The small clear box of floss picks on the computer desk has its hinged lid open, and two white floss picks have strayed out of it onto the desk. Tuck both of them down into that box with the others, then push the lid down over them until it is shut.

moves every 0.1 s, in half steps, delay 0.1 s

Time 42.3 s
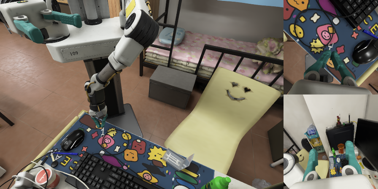C546 R464527315588507453454496412072e408473400 L452652341505591458401500487000e500545362

L496510483498502501500e483500498
L494522464e463500496
L491532451500504500500e445498496
L488534450500504500500e449512497
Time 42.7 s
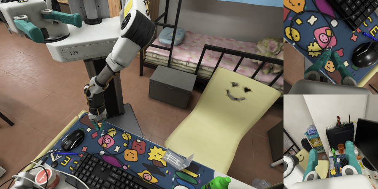C546 R464526316588507453454496412072e408472400 L451655336504591458401499488000e497545362

L489532460e462522500
L493532475e478532502
L498526488
L500522497
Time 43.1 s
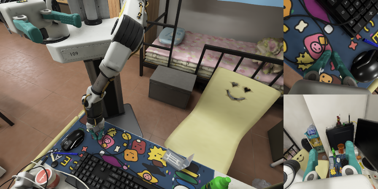C546 R464527315588507453454496412072e408473400 L449662329504591458401500490000e489548362

hold
L501504502
L501502502
hold
